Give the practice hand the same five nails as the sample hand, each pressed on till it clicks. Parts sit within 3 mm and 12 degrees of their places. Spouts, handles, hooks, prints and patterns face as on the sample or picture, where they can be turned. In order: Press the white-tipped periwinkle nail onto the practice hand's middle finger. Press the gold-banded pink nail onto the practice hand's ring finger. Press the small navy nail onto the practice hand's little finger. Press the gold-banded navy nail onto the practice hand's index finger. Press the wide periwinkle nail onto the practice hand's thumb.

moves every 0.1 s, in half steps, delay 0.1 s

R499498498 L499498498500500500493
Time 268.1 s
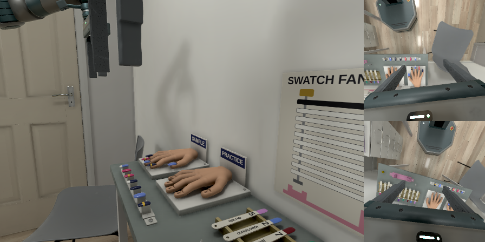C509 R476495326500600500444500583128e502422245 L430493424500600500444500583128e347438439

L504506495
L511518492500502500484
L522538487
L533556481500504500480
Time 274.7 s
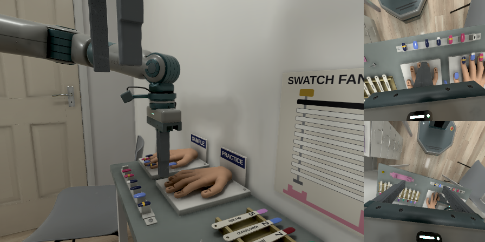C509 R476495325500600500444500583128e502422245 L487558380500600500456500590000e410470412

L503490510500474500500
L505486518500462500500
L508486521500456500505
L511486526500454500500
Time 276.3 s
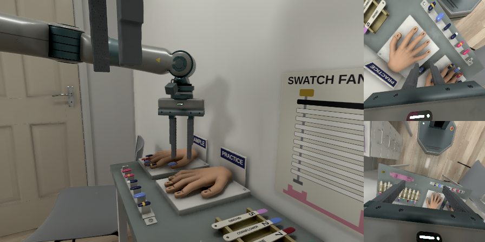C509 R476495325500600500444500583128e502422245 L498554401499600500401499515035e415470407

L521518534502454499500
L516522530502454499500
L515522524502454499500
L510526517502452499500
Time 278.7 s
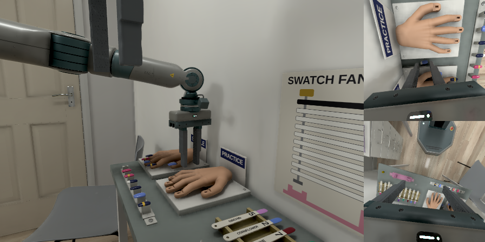C509 R476495325500600500444500583128e502422245 L505564412500600500415500448035e423478397

L499532496
L498528497503500500500
L496522498
L496514498
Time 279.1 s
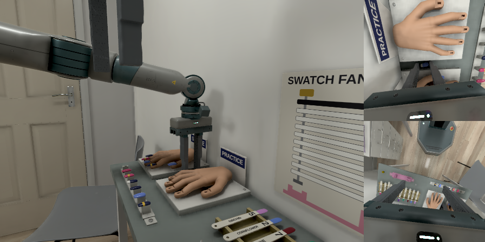C509 R476495325500600500444500583128e502422245 L506569412500600500415500448035e424482393

L494508499
L494504499
hold
hold
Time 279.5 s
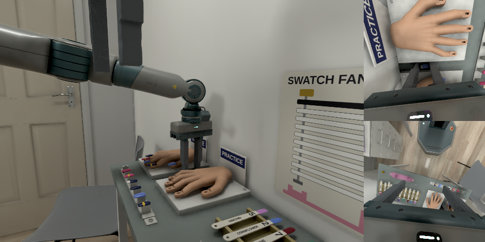C509 R476495325500600500444500583128e502422245 L506572412500600501415500447035e425484392

hold
L493498497499500498497
hold
L494498499500500500497
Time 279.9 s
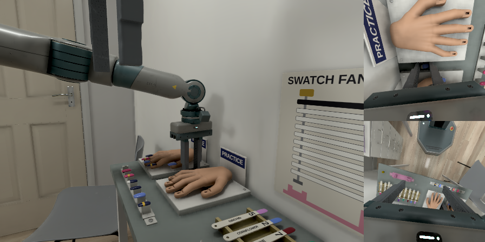C509 R476495325500600500444500583128e502422245 L506572412500600500415500447032e425484392

hold
L496496498500500500497
hold
L493496497500500500497
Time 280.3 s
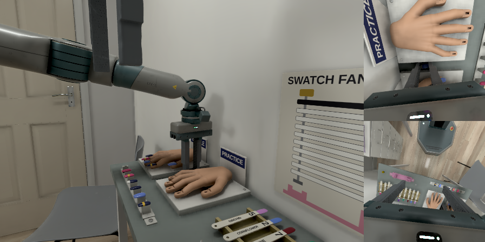C509 R476495325500600500444500583128e502422245 L506572412500600500415500448028e425484391

hold
L494498499500500500497
hold
hold
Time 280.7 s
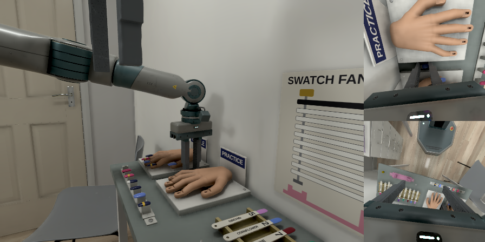C509 R476495325500600500444500583128e502422245 L506572412500600500415500448027e425484391

hold
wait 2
L492498496
hold
hold
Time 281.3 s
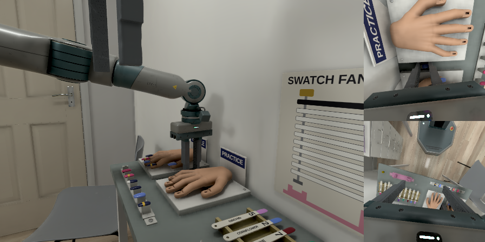C509 R476495325500600500444500583128e502422245 L506572412500600500415500447027e425484391

hold
L493486497
L493472497
L494454499
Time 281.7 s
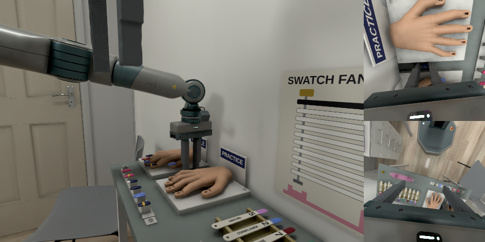C509 R476495325500600500444500583128e502422245 L506571411499600500415500448027e425484392

L494444499502498499500
L492444499502490496500
L488450496504482495500
L482456498506472491500
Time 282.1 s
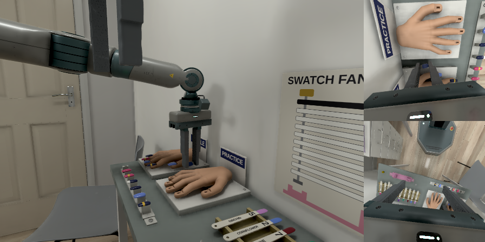C509 R476495325500600500444500583128e502422245 L505563411501600501417501445027e422478398

L476462497506464488500
L472466498507458485500
L467470499507458485500e459464549
L467472499508458487500e462466539
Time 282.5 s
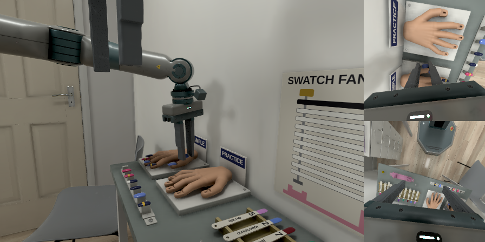C509 R476495325500600500444500583128e502422245 L502556411507600507431510428027e414472409

L464476501508458487500
L463480499506458488500
L461482503506458488500
L461482503508458487500
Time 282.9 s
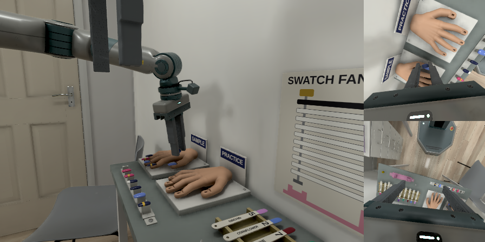C509 R476495325500600500444500583128e502422245 L496552412512598515453519414027e406465416

L460486502508458487500
L460488502508458487500
L458490503508456487500
L458492503508456487500
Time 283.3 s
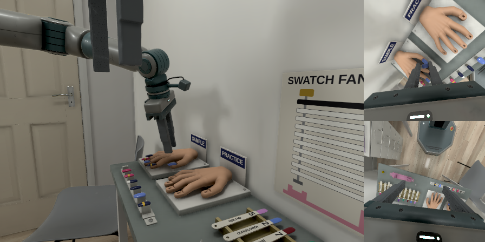C509 R476495325500600500444500583128e502422245 L489550412515596523478526406027e400462421

L458494503508458487500
L458496503508458487500
L456498504508458487500
L456498504508458487500
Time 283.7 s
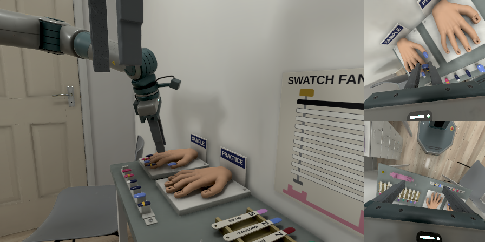C509 R476495326500600500444500583128e502422245 L481550413516593532506532405027e397461424

L456500504508458487500e495504503
L458500503508458487500e498502501
L458502503508456487500
L457504506509456489500
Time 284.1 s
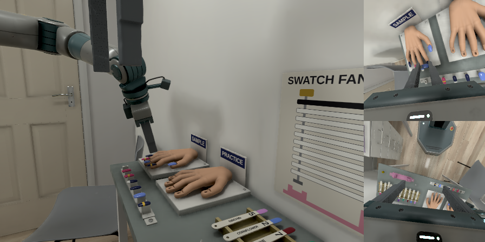C509 R476495326500600500444500583128e502422245 L474550414514590541533535412027e394461425

L456506504509458489500
L458508503511458487500
L460508502510458486500
L462510502508458487500
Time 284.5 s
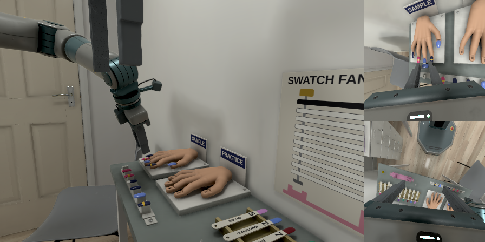C509 R476495326500600500444500583128e502422245 L467551415509587549557536426027e394463426

L463510504508458487500
L465512503508458487500
L465514503509456489500
L470512502509456489500e515520490
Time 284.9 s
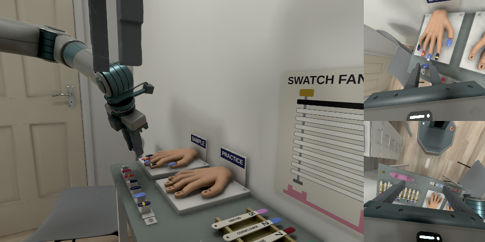C509 R476495326500600500444500583128e502422245 L460554415502584555577533446027e394467425

L471514501511458487500
L474514501510458486500
L476514500510458486500
L477514502508458487500
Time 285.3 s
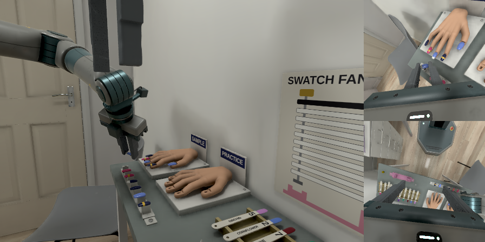C509 R476495325500600500444500583128e501422245 L456556416494580559591529470027e396471424

L478514501509458489500
L483514500509458489500e522508482
L484514499508458487500e526496482
L487512499510458486500e526492482
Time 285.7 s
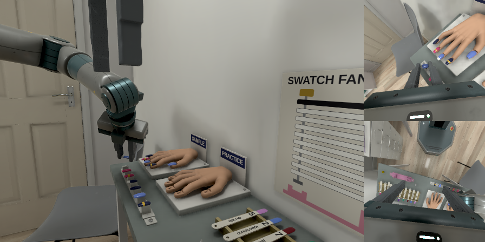C509 R476495326500600500444500583128e502422245 L452559416484578560597523496027e398476422

L487512499510458486500e528492480
L490508500510458486500e522502482
L490508500508460487500e518506485
L490508497506464488500e514514488
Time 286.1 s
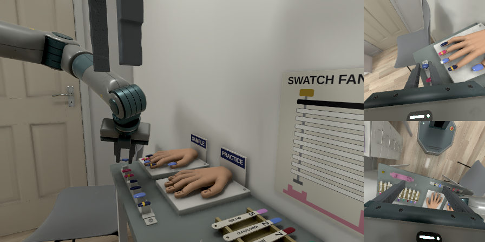C509 R476495325500600500444500583128e502422245 L451561416475576560596514523027e403474419

L493506497504472492500e510514490
L494502499504484495500
hold
hold
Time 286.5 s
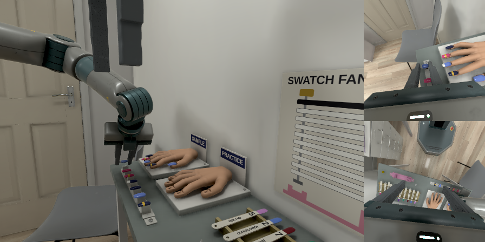C509 R476495326500600500444500583128e501422245 L450563416469576557592508538027e404476417

hold
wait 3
L503498500
hold
hold
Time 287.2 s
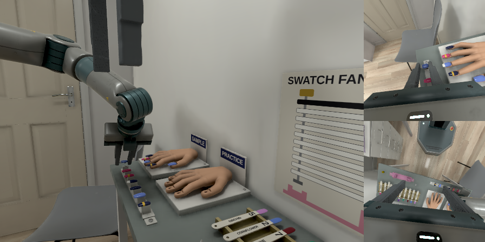C509 R476495325500600500444500583128e502422245 L450563416469576558592508538027e404476417

hold
L499504496
L500506493
L500508493
L499508496
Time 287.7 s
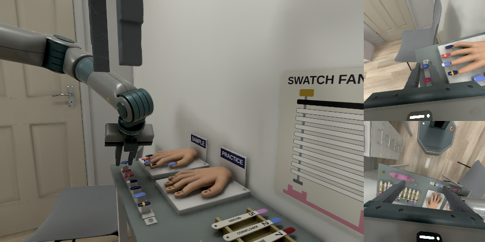C509 R476495325500600500444500583128e502422245 L450564416469576558592508538027e405476417

L499512496
L499516496
L500518497
L500520497
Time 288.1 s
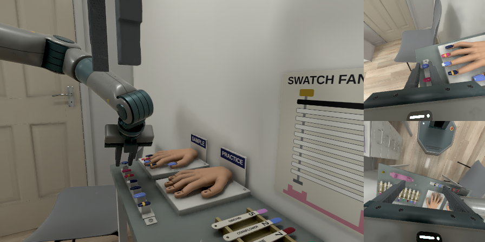C509 R475494325500600500444500583128e502422245 L450564416469575559592507539027e405477416

hold
hold
L500510497496500498500
L502500499497500495500
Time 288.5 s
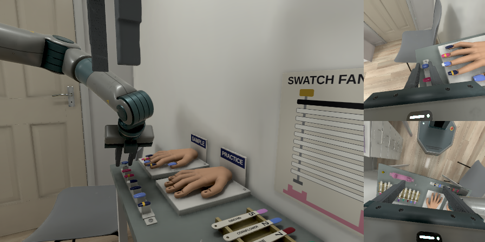C509 R475495325500600500444500583128e502422245 L450564416469574559592507539027e406477416

L503496498499500491500
L503496498501502487500
L502498499
L496502498
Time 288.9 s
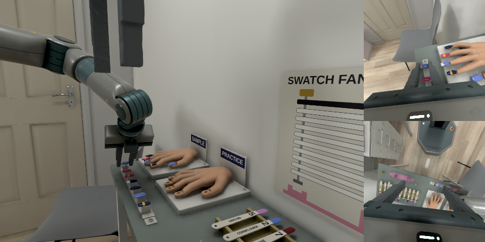C509 R476495326500600500444500583128e502422245 L451564416471575559592505539027e405477417

L496504498
L496506498
hold
hold
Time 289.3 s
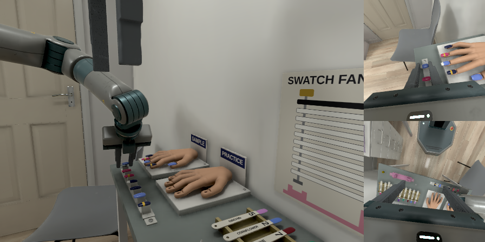C509 R476495325500600500444500583128e501422245 L451564415474576560592501538027e404477418

L497498500
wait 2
L497498500
L497500500
L496502498
L496504498
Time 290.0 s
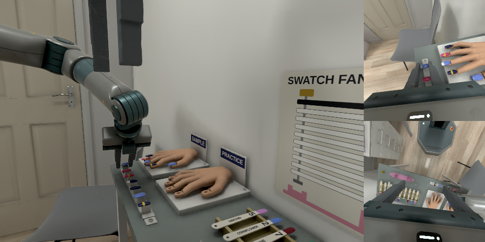C509 R476495325500600500444500583128e502422245 L451565415474576560592501538027e403477418

L497504500
L497504500
L497504500
hold
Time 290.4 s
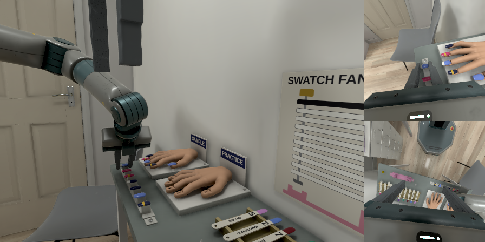C509 R476495325500600500444500583128e502422245 L451566415474576560592501538027e403478418

hold
hold
L497498500500500500508
hold
hold
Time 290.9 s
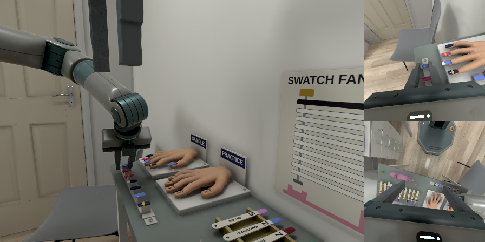C509 R476495325500600500444500583128e502422245 L451566415474576560592501538027e403478418

hold
L499496498
L499488498
L499478498499500498500
L499468498491500494500
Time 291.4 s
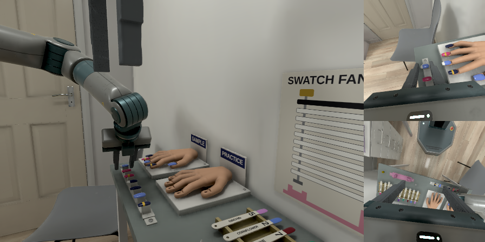C509 R476495325500600500444500583128e502422245 L450566415474576560592501538035e403478418

L499462498479500491500
L500462500469500488500
L500466500462502488500
L502470499458506486500
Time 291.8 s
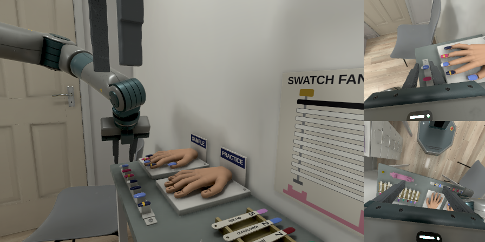C509 R476495325500600500444500583128e502422245 L451561415477581554592501538035e398473423

L502474499458510486500
L502478499458512486500
L500482497458514486500
L500486497459516487500
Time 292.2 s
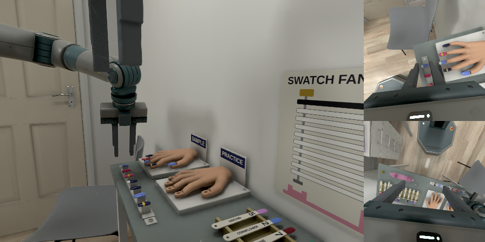C509 R476495326500600500444500583128e502422245 L451555415487595529594502533035e385470431

L500490497462520488500
L502492496468528489500
L502494496474536491500
L500496497482550496500e480500507
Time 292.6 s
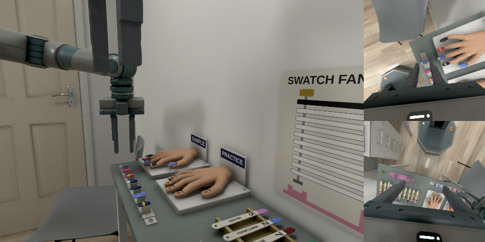C509 R476495326500600500444500583128e502422245 L452553415497600507598502521035e373472435

L499498498492562499500
L498498497497578500500
L498498497500590500500
L499498498500604500500
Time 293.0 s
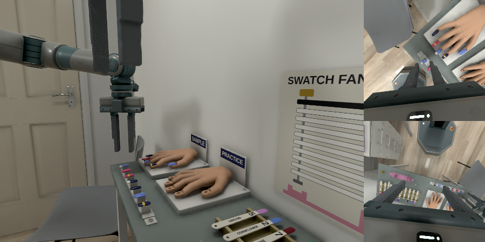C509 R476495326500600500444500583128e502422245 L452553415500600499600500491035e370471436

L499498498502614499500
L499498498502622499500
L499498498500626500500e506494498
L499496498500628500500
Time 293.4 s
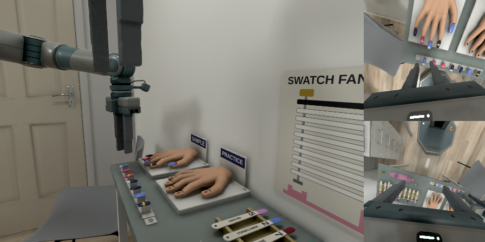C509 R476495326500600500444500583128e502422245 L452553415500600500567500426035e370471436

L500496497500628500500
L499498498500628500500
L499498498500628500493
L499498498502630499500e506496498
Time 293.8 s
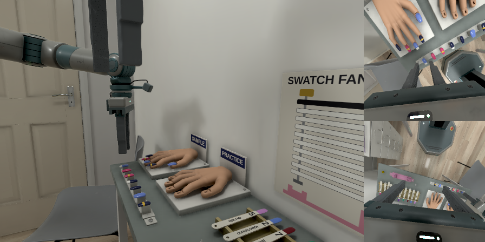C509 R476495326500600500444500583128e502422245 L452553415500600500495500400035e371470436

L499498498502630499495
L499498498502630499500
L499498498501628502500
L499498498501628502500
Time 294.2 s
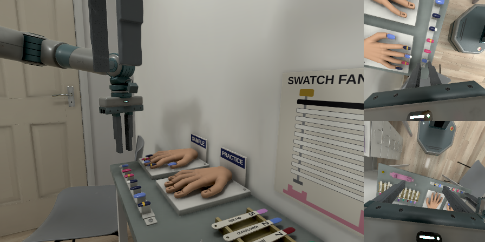C509 R476495326500600500444500583128e502422245 L452553415500600500425500434023e371469436

L499498498501628502500e506496498
L499498498500624500500
L499498498500620500500
L499498498500610500500
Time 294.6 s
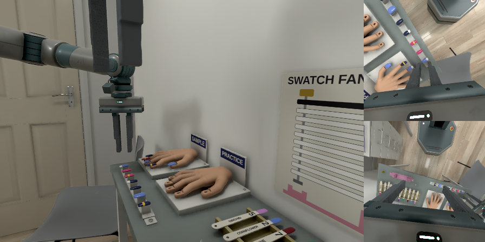C509 R476495326500600500444500583128e502422245 L452553415500600501400500506023e371469436

L499498498500600500500
L499498498500586500500e506496498
L498498497501574502500
L499506498501562502500
